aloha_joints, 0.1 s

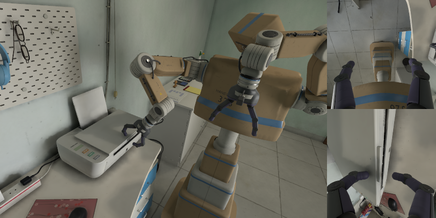R joints 104 34 -144 123 -77 -30 88, 325 -453 884, 21 -53 -82, 0 84 -54, 49, tips 0 -35 129, 0 30 130. L joints 152 -16 -126 77 -43 68 -76, 346 -2 1188, 0 0 -100, 0 -100 0, 126, tips 0 75 146, 0 -74 147. Torso joints 534. Camera 946 -9 1519, -80 -35 -49, -46 88 12
[2.649, -0.273, -2.194, 1.348, -0.748, 1.183, -1.331, 1.00, 0.000, 0.075, 0.146, 0.000, -0.074, 0.147, 1.812, 0.587, -2.520, 2.154, -1.343, -0.527, 1.531, 0.39, 0.000, -0.035, 0.129, 0.000, 0.030, 0.130, 0.534]

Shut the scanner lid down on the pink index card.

[2.649, -0.277, -2.197, 1.341, -0.748, 1.188, -1.333, 1.00, 0.000, 0.075, 0.146, 0.000, -0.074, 0.147, 1.797, 0.599, -2.522, 2.141, -1.322, -0.542, 1.511, 0.27, 0.000, -0.030, 0.130, 0.000, 0.031, 0.130, 0.534]
